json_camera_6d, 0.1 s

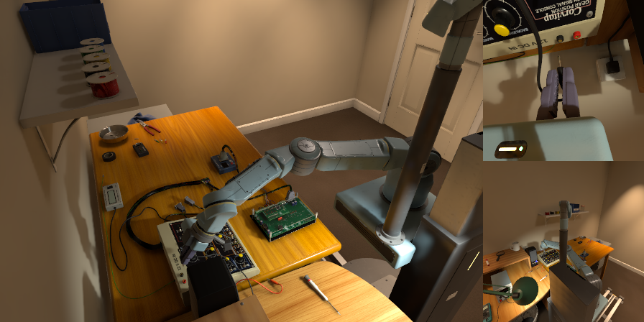R -159 276 920, -52 81 27, 43 52 -73, 7. Camera 896, -2 -81 -58
{"arm": {"position": [-0.159, 0.276, 0.920], "rotation": [0.733, 0.270, 0.624, 0.433, 0.522, -0.734], "gripper": 0.007}}

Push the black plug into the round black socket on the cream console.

{"arm": {"position": [-0.166, 0.282, 0.919], "rotation": [0.733, 0.287, 0.617, 0.423, 0.519, -0.743], "gripper": 0.000}}
